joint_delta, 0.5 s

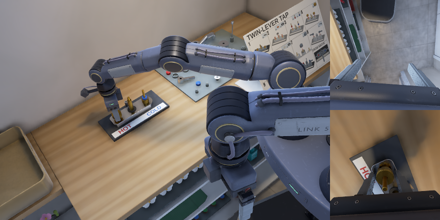R joints 20 67 -40 37 21 70 145, 581 -536 60, 0 0 -100, -8 -100 0, 47. L joints -27 17 -3 85 -17 87 27, 427 127 382, 0 0 -100, 0 100 0, 110. Torso joints 571. Base. Camera 591 428 974, -15 -69 -71, -93 35 -14

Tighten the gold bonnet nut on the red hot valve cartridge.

R520489577494421499001500 B500500500
